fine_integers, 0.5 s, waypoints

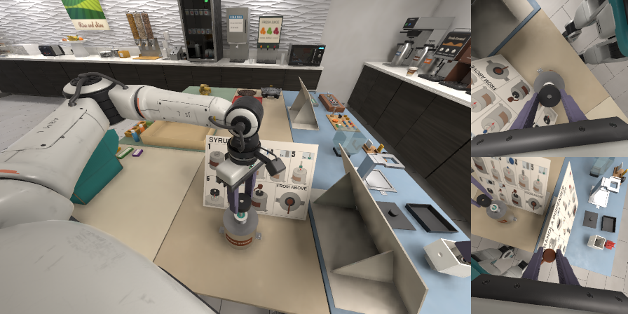R 386 -216 360, 26 15 -95, 50 -87 0, 32. L 382 159 209, 0 0 -100, -98 20 0, 55. Base. Head 30 40. Camera 143 42 595, 66 38 -64, 50 -87 0
38596,-21642,35976,-29260,-7844,-4460,3247,38182,15926,20889,19831,-24325,10,5478,0,0,0,5223,6978

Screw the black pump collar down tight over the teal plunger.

38617,-21652,35963,-29260,-7836,-4458,2271,38382,16107,17711,19936,-24242,12,4479,0,-3,0,5206,6973
